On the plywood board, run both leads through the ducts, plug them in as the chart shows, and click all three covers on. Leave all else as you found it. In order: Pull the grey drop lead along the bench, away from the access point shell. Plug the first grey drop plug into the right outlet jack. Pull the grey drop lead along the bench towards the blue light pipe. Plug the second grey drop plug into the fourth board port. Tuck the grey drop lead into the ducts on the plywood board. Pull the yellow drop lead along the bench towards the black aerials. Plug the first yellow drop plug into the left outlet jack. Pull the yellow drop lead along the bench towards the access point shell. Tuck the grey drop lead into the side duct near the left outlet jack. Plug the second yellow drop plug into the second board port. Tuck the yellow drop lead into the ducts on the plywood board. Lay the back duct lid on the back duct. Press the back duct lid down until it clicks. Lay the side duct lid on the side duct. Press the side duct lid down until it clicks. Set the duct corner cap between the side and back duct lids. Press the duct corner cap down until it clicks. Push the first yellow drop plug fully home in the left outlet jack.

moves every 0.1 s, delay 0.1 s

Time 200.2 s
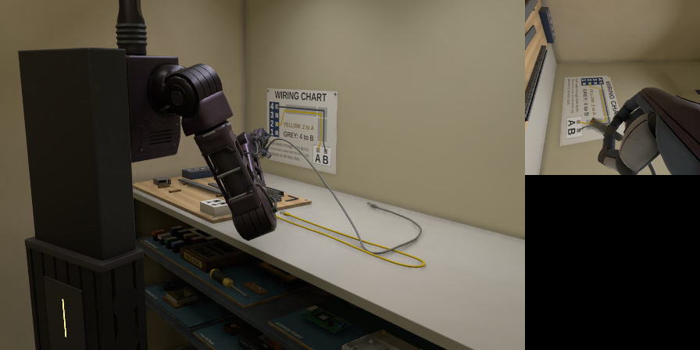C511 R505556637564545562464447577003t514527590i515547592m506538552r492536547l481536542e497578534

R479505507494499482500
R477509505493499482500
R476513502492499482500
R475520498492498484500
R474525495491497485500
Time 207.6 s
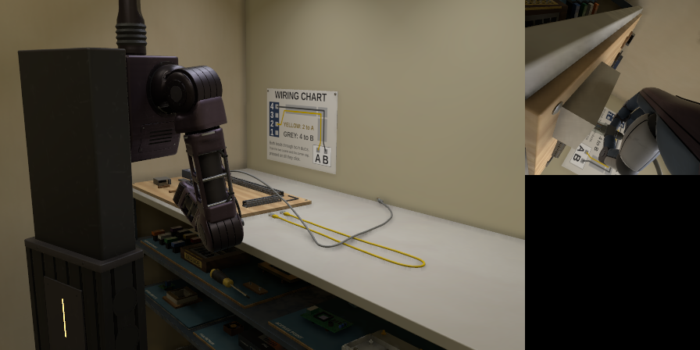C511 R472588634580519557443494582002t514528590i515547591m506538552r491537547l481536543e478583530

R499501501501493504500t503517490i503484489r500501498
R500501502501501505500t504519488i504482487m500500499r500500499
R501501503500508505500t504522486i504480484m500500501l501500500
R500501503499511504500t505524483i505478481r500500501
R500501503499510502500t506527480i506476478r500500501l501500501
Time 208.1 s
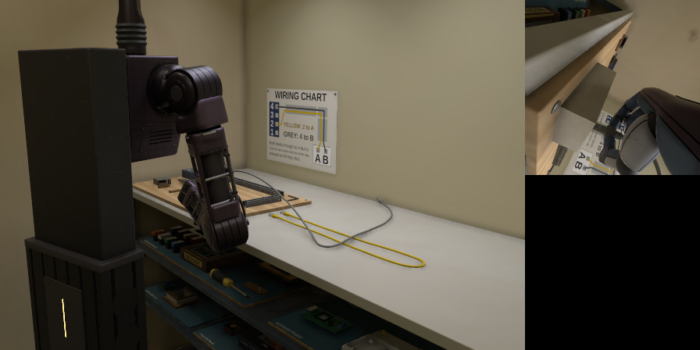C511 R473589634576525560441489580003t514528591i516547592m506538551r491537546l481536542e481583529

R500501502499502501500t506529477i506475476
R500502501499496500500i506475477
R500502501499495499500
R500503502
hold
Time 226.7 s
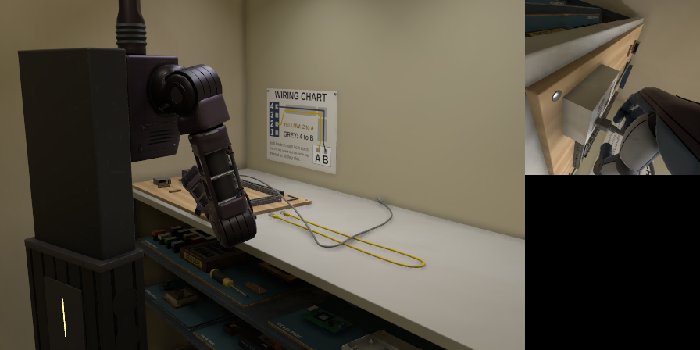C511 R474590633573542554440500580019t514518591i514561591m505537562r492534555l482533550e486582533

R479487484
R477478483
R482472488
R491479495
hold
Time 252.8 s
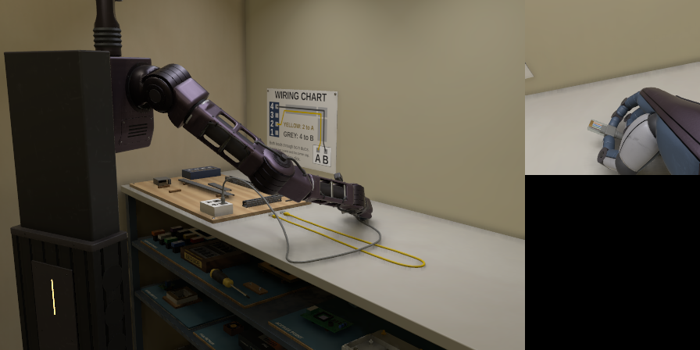C511 R567601629466555576591500541003t515527590i517548591m506537553r491536547l482535543e507555554

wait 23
R490490512499499500500
R481482525t501511495i501489494
R475482532497498498500t501515493i501486492
R473488534495496496500t502518490i503484489
R472493534493494495500t503521488i504482487
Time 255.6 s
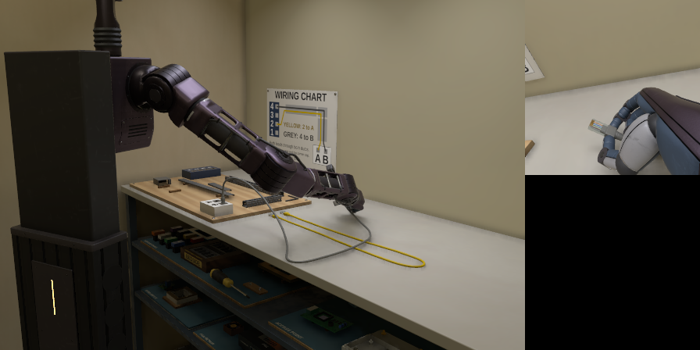C511 R561596637465558574591500542003t514527590i515547591m506537553r491536547l481535543e508553551

R472496534491492495500t504523485i505480484
R472496534490492494500t503520488i504482487m500501499l500500499
R470497535490492494500t504523485i505480485
R471498534491492494500
R471498534491492494500t502518489i503484489m500500499r500501499l500501499
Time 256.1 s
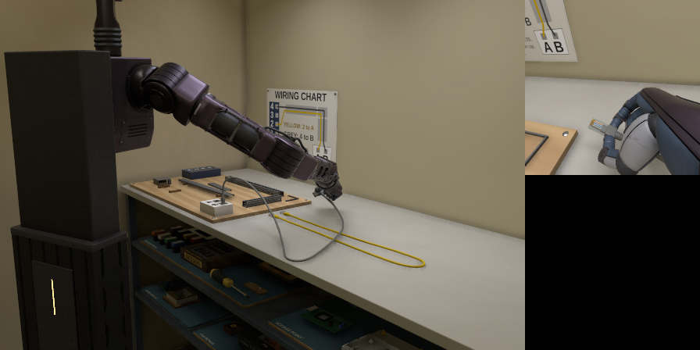C511 R546594655463572559584499554002t515528590i516547591m506538553r491536547l481535543e513547558

R471497534490493494500t502514492i503487492
R473497532491493494500r500500499l501500500
R483497520t501514492
R493499507498498499500
hold
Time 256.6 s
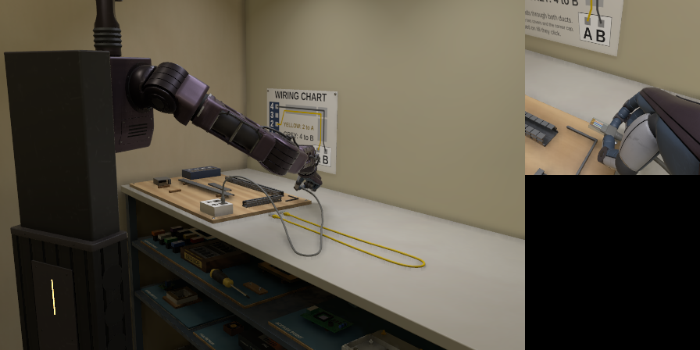C511 R534594671464583543577500564003t515527590i516547591m506538552r492537546l482535542e511548573

hold
hold
hold
R488505506501502500500e498503503
R478511512502503501500
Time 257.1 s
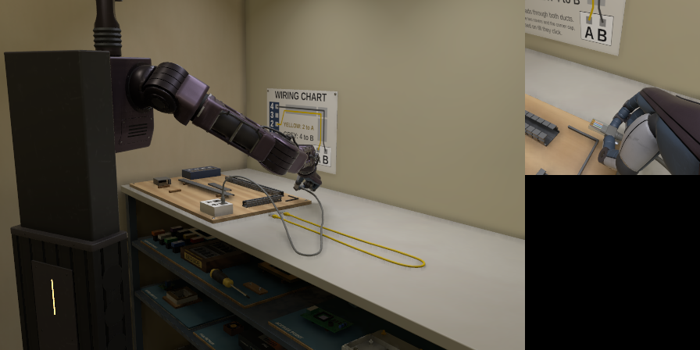C511 R533594671464583543577500564003t514527590i516547591m506538552r492537546l482535542e511548573

R474512516502503502500
R475510516503503502500
R478507516504502502500
R482502516504502503500
R486499516504502503500
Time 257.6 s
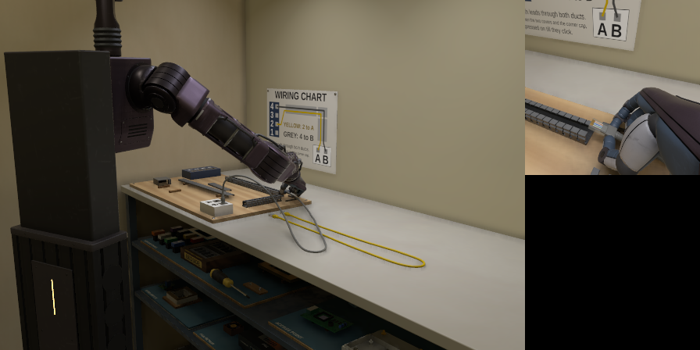C511 R521599679463579549580500560003t514527590i516547591m506538552r492537546l482535542e505554577

R487499515503501502500
R487499515502500501500
R487498516
R485500518499499499500t504518491i504484490m500500501r500500501
R486499518497499497500t503515493i503487493
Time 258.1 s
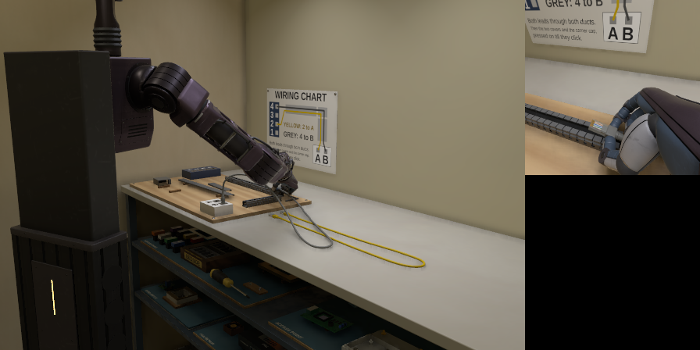C511 R516598686462576552580500559003t514527590i516547591m506538552r492537546l482535542e501557584

R485498519495499496500i503487492
R483497522494499496500
R480497525496500497500t502515492
R478498528498500498500
R478499528
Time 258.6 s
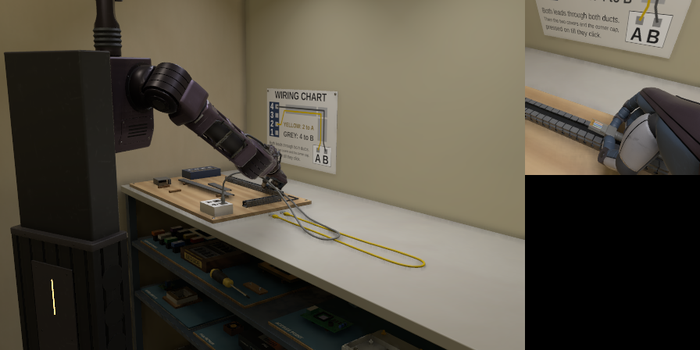C511 R506598699465582546580500561003t514527590i516547591m506538553r492536547l482535542e495555596

R478499528499500499500
R479499527
R479499526t502516491i503486491
R486499516500500499500t502515492i503487492
R495499506
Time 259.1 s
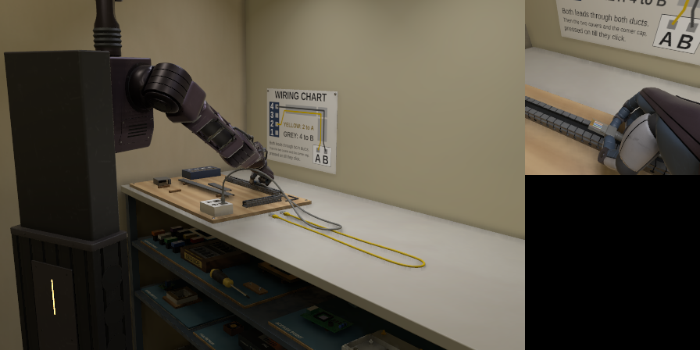C511 R496598714466583544579500561003t514527590i516547591m506538553r492536547l482535542e483551612

hold
hold
hold
hold
hold
R499499499
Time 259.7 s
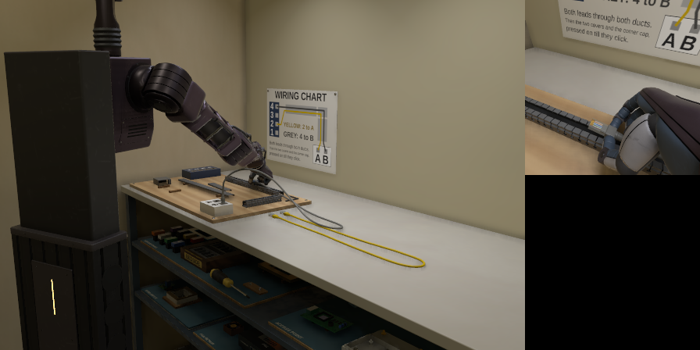C511 R496598714466583544579500561003t514527590i516547591m506538553r492536547l482535542e481549614

hold
R500499498 B501501500
R501499497 B501502501
R502500496 B501503501
R502500496 B501504501
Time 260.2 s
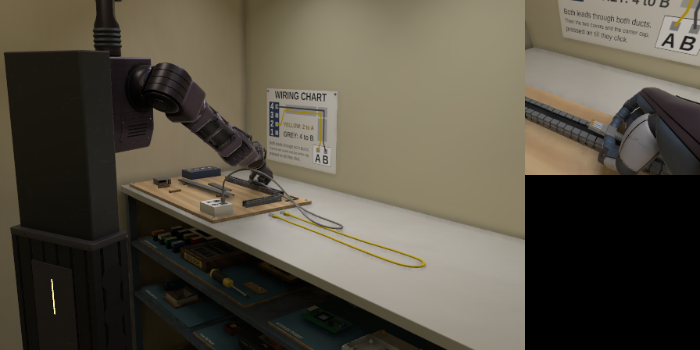C511 R496598714466583544579500561003t514527590i516547591m506538553r492536547l482535542e482550614

R502499495 B502505501
R503499495 B502505501
R504499494 B503505501
R505499493500501500500 B503506502
R505499492e509501492 B503507502
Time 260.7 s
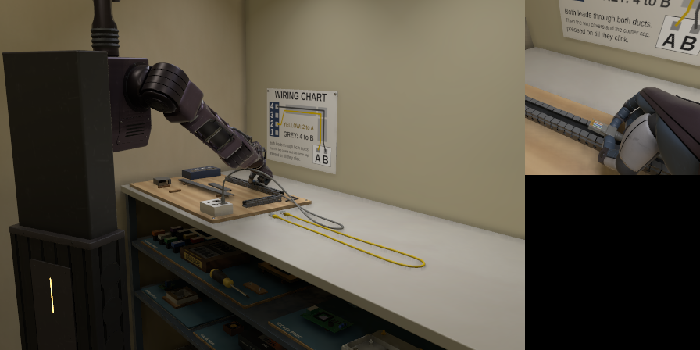C511 R496598714466583544579500561003t514527590i516547591m506538553r492536547l482535542e482551614

R505500492 B503507502
R506499491 B503507502
R507499490 B503508502
R508499490500501500500 B504509502
R508499490 B505510503
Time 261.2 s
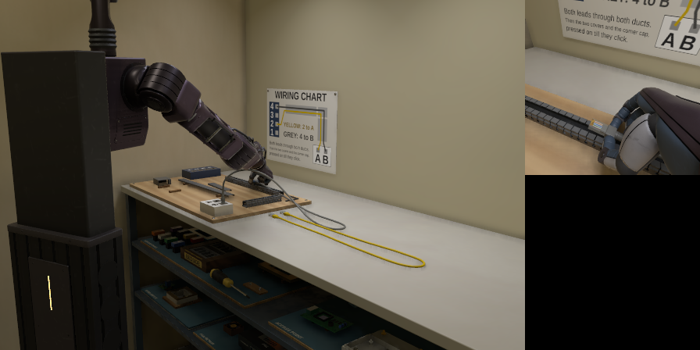C511 R496598714466583544579500561003t514527590i516547591m506538553r492536547l482535542e484552613

R508500489 B505510503
R509500488 B504511503
R510499487 B505511503
R510499487500501500500 B505512503
R510500487 B505512503
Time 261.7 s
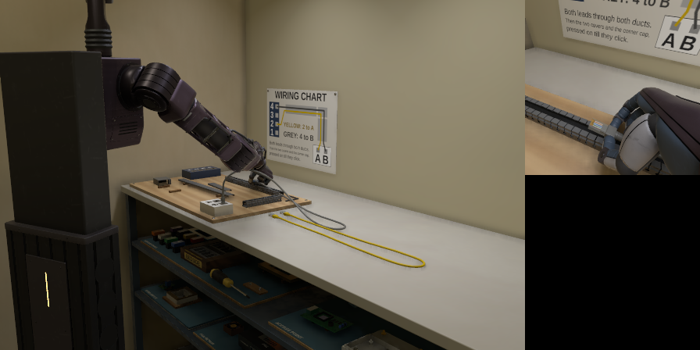C511 R496598714466583544579500561003t514527590i516547591m506538553r492536547l482535542e484554613

R511500486 B505513504
R511498485500501500500 B506513504
R512499485 B506513504
R512499485 B506514503
R512499485 B506514504
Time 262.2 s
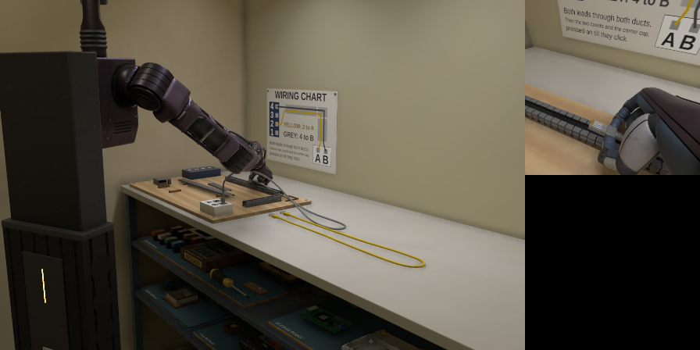C511 R496598714466583544580500561003t514527590i516547591m506538553r492536547l482535542e483555613

R512500484500501500500 B507515504
R513500484 B507515504
R514499484 B507515504
R513499483500501500500 B506515504
R514499482e511496484 B506515504
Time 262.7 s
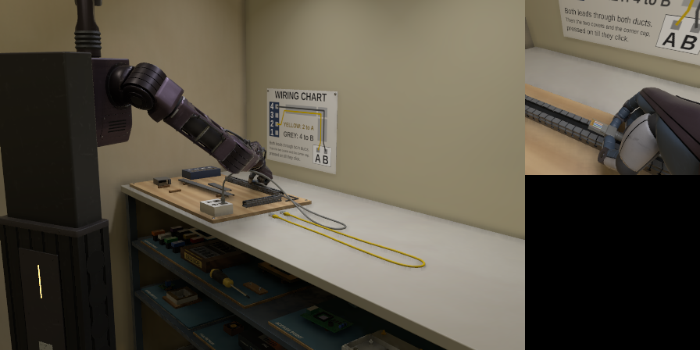C511 R496598714466583544579500561003t514527590i516547591m506538553r492536547l482535542e482555613

R513499482e511495484 B507516504
R513499483500501500500e510496484 B507516505
R514500484 B507516505
R514499483 B507516504
R515499482500501500500 B507516504
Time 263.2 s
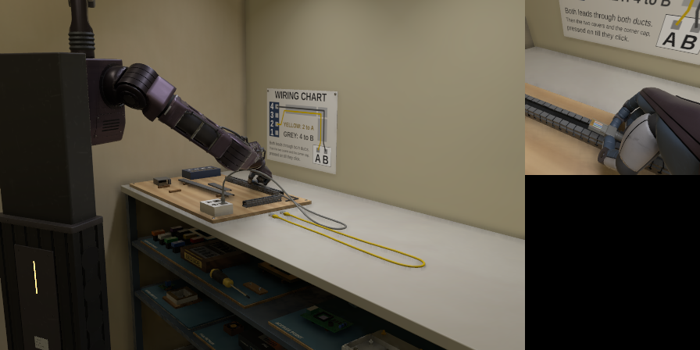C511 R495598714466583544579500561003t514527590i516547591m506538553r492536547l482535542e480553614

R514500482 B507516504
R514499482500501500500 B507516505
R514499483 B507516504
R514499482500501499500 B507516504
R514499482 B507516504
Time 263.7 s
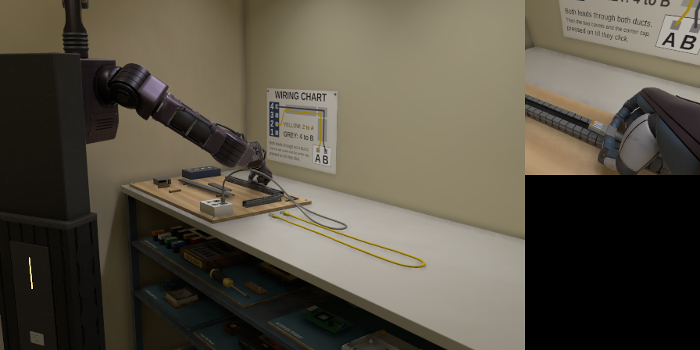C511 R495598713466583544579500561003t514527590i516547591m506538553r492536547l482535542e478551614

R514499483500501500500 B507516505
R514499484 B507515505
R514500483500501500500 B507515504
R513500483 B507515504
R513499483500501500500 B506516504
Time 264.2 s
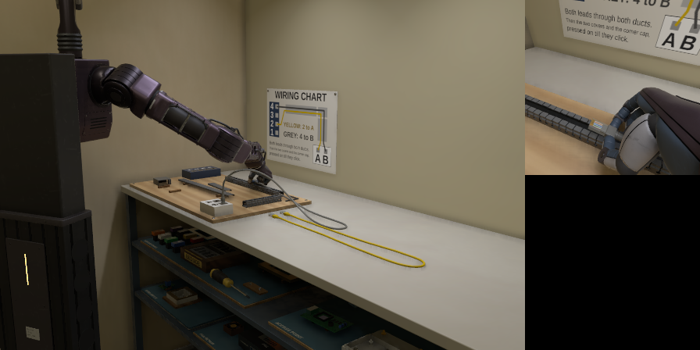C511 R495598713466583544579500561003t514527590i516547591m506538553r492536547l482535542e474548616

R512499484 B506515504
R513499484500501500500 B506515504
R512500485 B506514504
R512500485 B506514504
R512499485500501499500t501515493 B506513503
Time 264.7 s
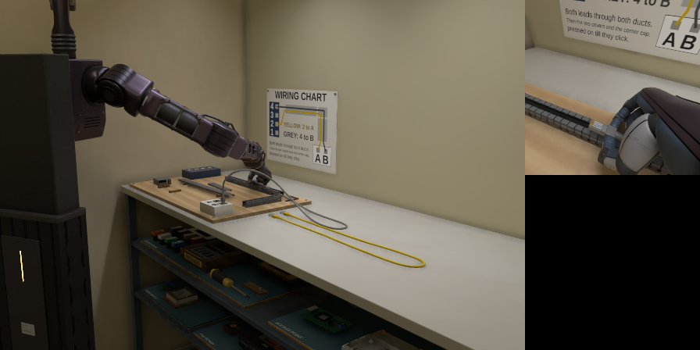C511 R495598713466583544579500561003t514527590i516547591m506538553r492536547l482535542e470545618

R511499486 B506513503
R511499486500501500500e505490493 B506513504
R511499486 B506512504
R510499488 B505511503
R510500487 B505512503
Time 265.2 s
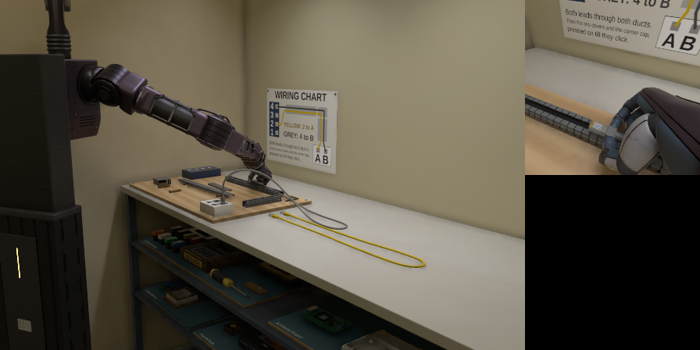C511 R495598713466583544579500561003t513527590i516547591m506538553r492536547l482535542e467540620

R509499488500501500500 B505511503
R507498489 B504510503
R508499490 B504510503
R508500490 B504510502
R507499490500501500500 B504509502
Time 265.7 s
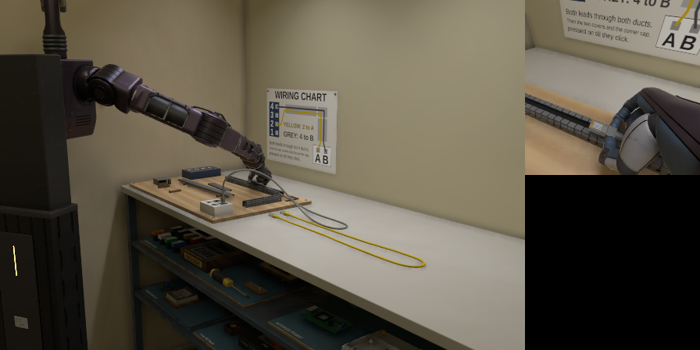C511 R495598713466583544579500561003t513527590i516547591m506538553r492536547l482535542e464538623

R506499492 B504508502
R506499492 B503507502
R506500492 B503507502
R505499493 B503506502
R503499494 B503506502
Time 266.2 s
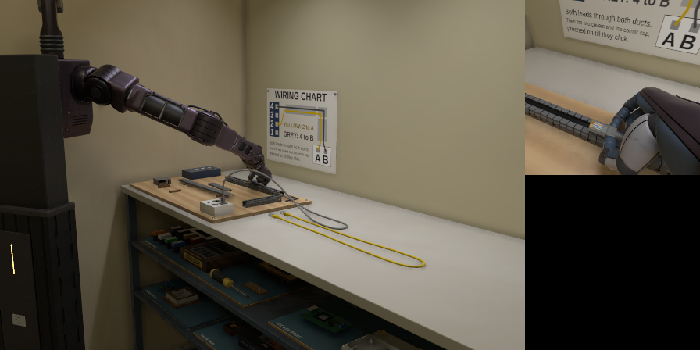C511 R495598713466583544579500561003t513527590i516547591m506538553r492536547l482535542e460538625

R503499495 B502505501
R503499495 B502504501
R502499496500501500500 B501503501
R502500497 B501503501
R501499498 B501503500
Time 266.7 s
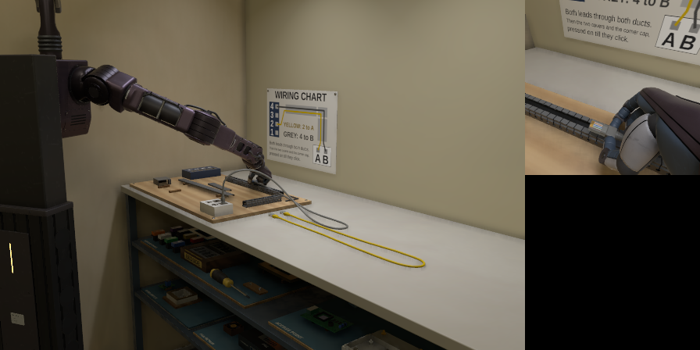C511 R495598713466583544579500561003t513527590i516547591m506538553r492536547l482535542e458537626

hold
R499499499
hold
hold
hold
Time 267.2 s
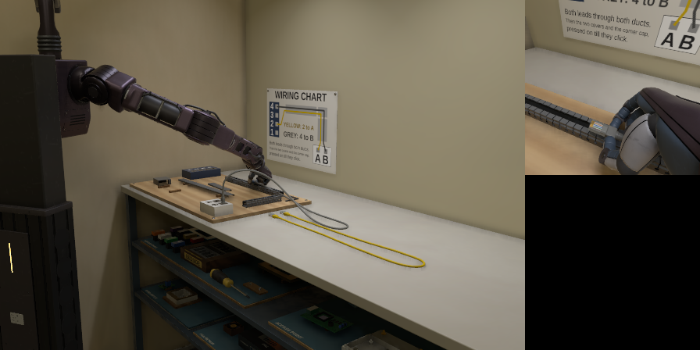C511 R495598713466583545579500561003t513527590i516547591m506538553r492536547l482535542e458537626

hold
R494499509503502502500
R489499518505503503500
R484499525504503503500
R480499529
R477499531
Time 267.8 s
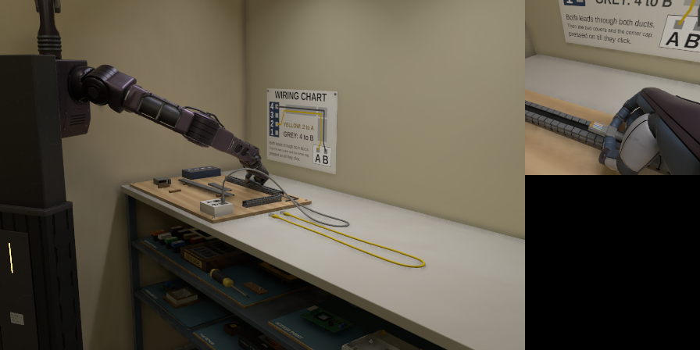C511 R492598719465579550581500558003t513527590i516547591m506538553r492536547l482535542e457539629

R477499531
R476499531
R475500532
R474499534500500499500
R474499534
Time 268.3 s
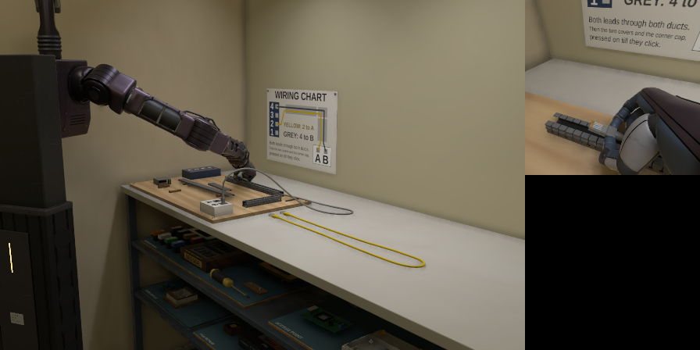C511 R480598736464579550582500558003t513527590i516547591m506538553r492536547l482535542e454544639

R474499533
R475498533
R477495531502502501500
R479492528506503504500
R481489526509503505500
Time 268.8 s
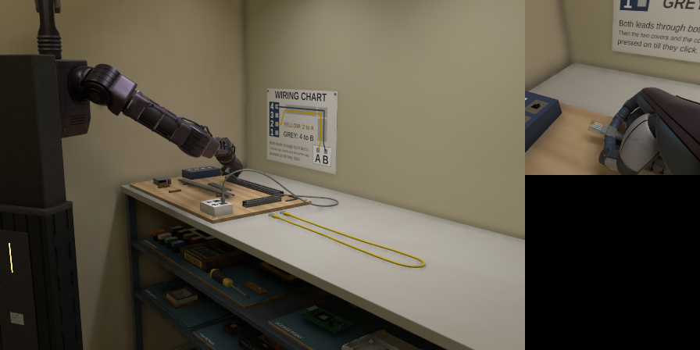C511 R467597753465579551582500557003t513527590i516547591m506538553r492536547l482535542e448551653

R481487526510503506500
R482488526509504506500t503515492
R482489526509504506500
R482492527508504505500
R484495529507504504500
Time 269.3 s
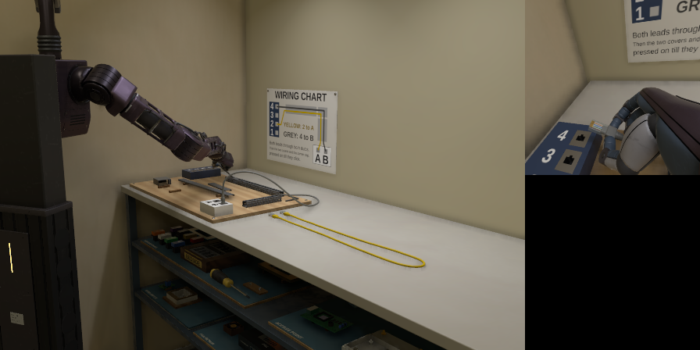C511 R458591768461565565586500552003t514527590i516547591m506538553r492536547l482535542e440555662

R484496530507505503500
R484497530507505503500
R484497530507505503500t503518490i503484490
R485497529507504503500t503521487i504481487
R489498518t504524485i505479484
